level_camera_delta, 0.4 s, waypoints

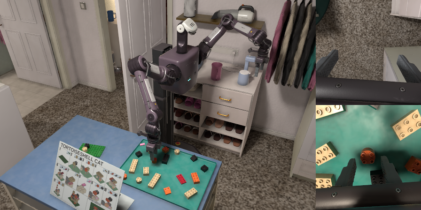R -53 1141 1124, 0 100 0, 35 0 94, 46. L 691 898 1687, 0 100 0, 57 0 82, 110. Base. Camera 2036, -2 57 82, 100 3 0

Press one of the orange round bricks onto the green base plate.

R499517499 L500500500 B500500500
